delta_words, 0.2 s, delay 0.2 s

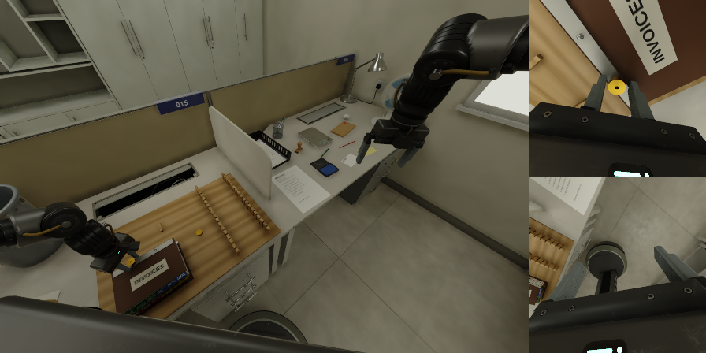R 346 349 399, 0 100 0, 99 0 -12, 110. L -487 677 218, 0 100 0, -17 0 -98, 36. Base. Camera 777, 0 72 69, 100 0 0

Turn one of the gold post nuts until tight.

R right 0 L left 1 down 1 near 1 ccw 52 B500500500
